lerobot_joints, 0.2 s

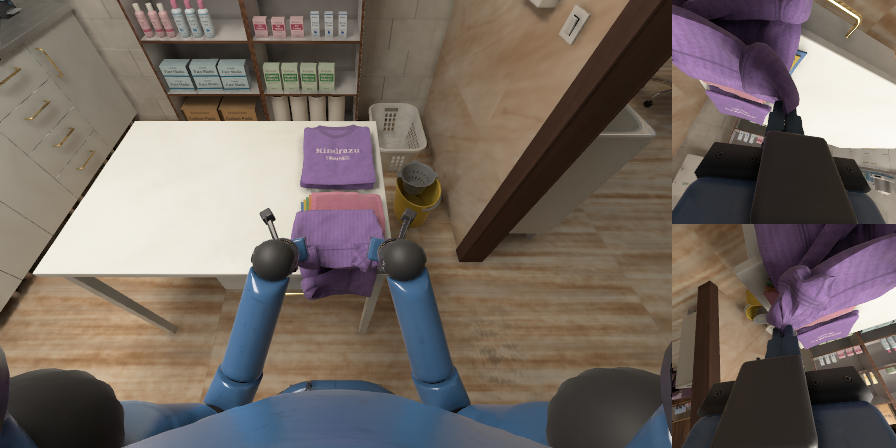R joints -20 -6 133 -12 -93 -152, 470 -121 951, 59 0 -81, 17 98 12, 4. L joints -22 -5 133 -13 -94 -151, 470 111 951, 59 0 -81, -17 98 -12, 6. Torso joints 667. Base. Head 0 55. Camera 102 0 1582, 57 0 -82, 0 -100 0
{"right_j1.pos": -20.0, "right_j2.pos": -5.5, "right_j3.pos": 133.3, "right_j4.pos": -11.6, "right_j5.pos": -93.5, "right_j6.pos": -152.2, "right_grip.pos": 4, "left_j1.pos": -22.2, "left_j2.pos": -4.8, "left_j3.pos": 132.6, "left_j4.pos": -13.0, "left_j5.pos": -94.0, "left_j6.pos": -150.6, "left_grip.pos": 7, "t1.pos": 667.2, "forward.pos": 0.0, "left.pos": 0.0, "turn_left.pos": 0.0, "pan.pos": -0.1, "tilt.pos": 55.0}

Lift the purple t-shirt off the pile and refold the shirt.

{"right_j1.pos": -20.4, "right_j2.pos": -7.3, "right_j3.pos": 132.9, "right_j4.pos": -10.5, "right_j5.pos": -95.8, "right_j6.pos": -151.4, "right_grip.pos": 6, "left_j1.pos": -22.6, "left_j2.pos": -6.4, "left_j3.pos": 132.1, "left_j4.pos": -11.8, "left_j5.pos": -96.3, "left_j6.pos": -149.8, "left_grip.pos": 2, "t1.pos": 667.2, "forward.pos": -0.1, "left.pos": 0.0, "turn_left.pos": 0.0, "pan.pos": -0.2, "tilt.pos": 55.0}
